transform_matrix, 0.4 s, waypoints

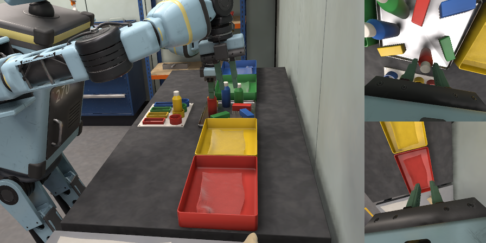R 604 -116 319, 13 -1 -99, 99 -4 13, 24. L 520 409 110, -1 2 -100, -3 -100 -2, 39. Base. Camera 632 -1043 618, -16 91 -39, 99 13 -8
right matrix: 0.039 0.991 0.131 0.604 0.999 -0.038 -0.010 -0.116 -0.005 0.131 -0.991 0.319; gripper: 0.024
left matrix: 1.000 -0.029 -0.010 0.520 -0.029 -0.999 0.016 0.409 -0.010 -0.016 -1.000 0.110; gripper: 0.039
base: 0.000 0.000 0.000

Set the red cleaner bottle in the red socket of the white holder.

right matrix: 0.040 0.990 0.134 0.605 0.999 -0.038 -0.012 -0.116 -0.007 0.135 -0.991 0.319
left matrix: 1.000 -0.030 -0.006 0.520 -0.029 -0.999 0.018 0.409 -0.007 -0.018 -1.000 0.111; gripper: 0.029
